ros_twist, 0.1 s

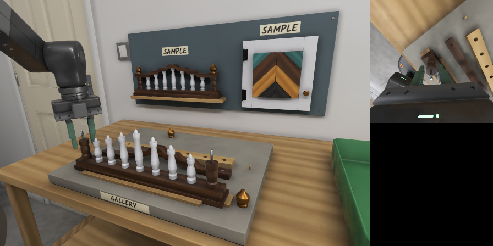R 428 -9 110, 0 0 -100, 59 -81 0, 36. Camera -130 -328 327, 95 7 -30, 5 -100 -5

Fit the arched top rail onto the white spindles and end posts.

twist: {linear: {x: -0.002, y: 0.009, z: 0.079}, angular: {x: 0.00, y: 0.00, z: 0.00}}
gripper: {position: 0.036}
